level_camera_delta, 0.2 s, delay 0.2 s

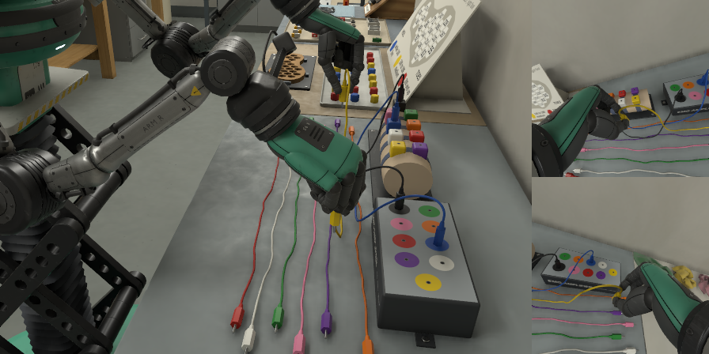R 91 350 549, 15 97 20, 90 -5 -44, 0, tips 15 37 124, 16 57 125, 7 45 63, -10 43 56, -22 42 51. L 138 306 865, 9 97 -23, -98 5 -18, 0, tips 18 -37 124, 16 -58 125, 7 -45 63, -10 -43 56, -22 -42 51. Base. Camera 508, 1 49 87, 100 -1 0

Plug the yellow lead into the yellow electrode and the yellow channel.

R510501500504500499500t502513496i502486495m500500499r500500500l500500500 L508502494495500500500t502472487i506529485m500500500r500501500l500500500 B500500500
